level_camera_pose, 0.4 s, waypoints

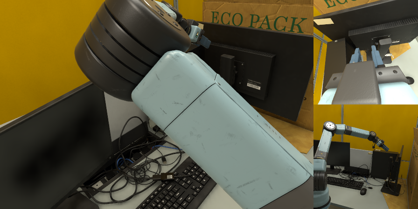R 154 264 840, 63 56 55, 66 0 -75, 35. Camera 666, -5 53 85, 100 9 0
R539566460563556555566500425035

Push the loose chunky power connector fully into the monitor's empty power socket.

done
